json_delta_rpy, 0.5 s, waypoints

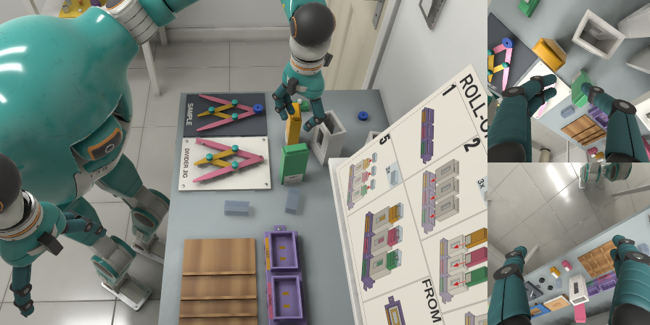R 340 -278 210, 0 0 -100, 0 100 0, 126, tips 0 -75 146, 12 74 147, -12 74 147. L 513 219 153, -1 0 -100, 96 -27 0, 37, tips 0 27 145, 12 -26 147, -12 -26 147. Base. Camera 707 -352 823, -29 50 -81, 87 49 -1

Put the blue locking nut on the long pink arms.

{"right": {"position": {"x": 0.0, "y": -0.2, "z": -0.1}, "rotation": {"roll": 0.1, "pitch": 0.0, "yaw": 0.0}}, "left": {"position": {"x": 24.6, "y": -48.9, "z": -5.0}, "rotation": {"roll": 0.0, "pitch": -0.5, "yaw": -33.9}, "thumb": {"thumb_x": 0.0, "thumb_y": 0.1, "thumb_z": 0.0}, "index": {"index_x": 0.0, "index_y": 0.7, "index_z": -0.1}, "middle": {"middle_x": 0.0, "middle_y": 0.7, "middle_z": -0.1}}}
